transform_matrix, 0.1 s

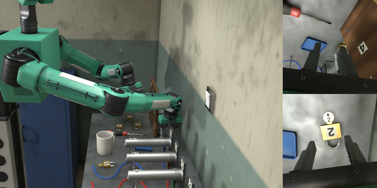R 718 -40 873, -2 8 -100, 98 19 -1, 54. L 557 93 981, 32 -26 -91, 92 31 24, 33. Base. Camera 523 -1419 1622, 3 94 -35, 100 -2 4
right matrix: -0.186 0.982 -0.021 0.718 0.979 0.187 0.082 -0.040 0.085 -0.005 -0.996 0.873; gripper: 0.054
left matrix: -0.221 0.921 0.320 0.557 0.916 0.308 -0.256 0.093 -0.334 0.237 -0.912 0.981; gripper: 0.033
base: 0.000 0.000 0.000

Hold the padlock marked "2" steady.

right matrix: -0.186 0.982 -0.021 0.718 0.979 0.188 0.082 -0.040 0.084 -0.005 -0.996 0.873
